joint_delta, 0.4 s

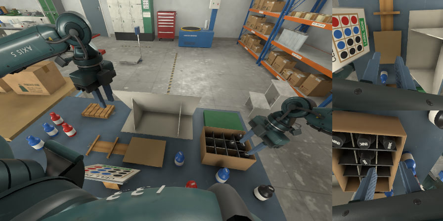R joints 84 42 -97 88 -75 75 -81, 474 -164 148, -17 28 -94, -84 -54 -1, 42. L joints 116 82 -96 124 -76 104 -46, 331 348 324, 0 0 -100, 100 0 0, 27. Torso joints 453. Base. Head 23 43. Camera 106 32 587, 67 28 -68, 39 -92 0

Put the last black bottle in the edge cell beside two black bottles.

R544596453686388547291500 L499500500501499499500500 B500500500
